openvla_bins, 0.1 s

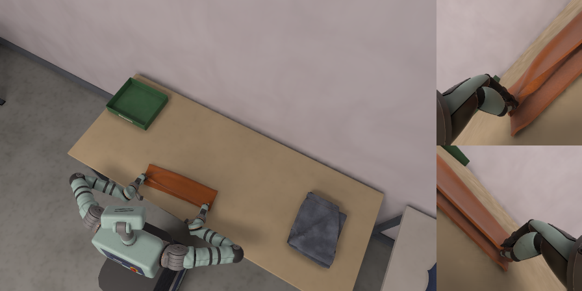R -77 386 1942, 17 2 99, 36 -93 -4, 0, tips 12 32 105, 18 40 105, 3 40 107. L -474 215 2021, 16 2 99, -37 93 4, 0, tips 10 -36 103, 17 -34 102, 2 -44 108. Base. Camera 2741, 2 -44 -90

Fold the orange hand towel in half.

128 128 127 128 128 128 0 128 124 131 128 132 130 127 132 130 128 128 127 128 128 128 0 127 133 131 128 124 131 127 124 129 128 128 128
